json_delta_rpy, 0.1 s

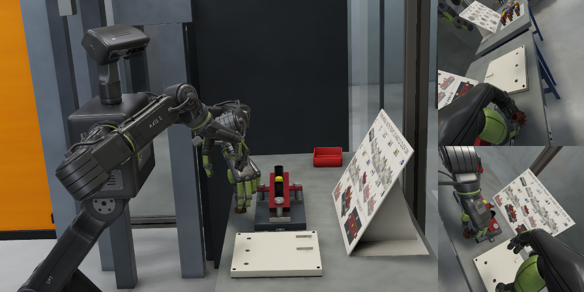R 360 -250 221, 0 0 -100, 86 51 0, 63, tips 15 8 124, 24 86 125, 6 86 126, -10 40 66, -21 39 59. L 382 -101 70, 0 0 -100, -43 90 0, 11, tips 15 -34 124, 24 -62 125, 6 -59 124, -10 -43 56, -22 -42 51. Base. Camera 525 -1689 703, -12 95 -28, 99 10 -7

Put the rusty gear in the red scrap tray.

{"left": {"position": {"x": 0.7, "y": 0.5, "z": 22.2}, "rotation": {"roll": 0.1, "pitch": -0.2, "yaw": 2.7}, "grip": 0.00, "thumb": {"thumb_x": 0.0, "thumb_y": -1.7, "thumb_z": -0.8}, "index": {"index_x": -0.1, "index_y": 0.9, "index_z": -1.0}}}
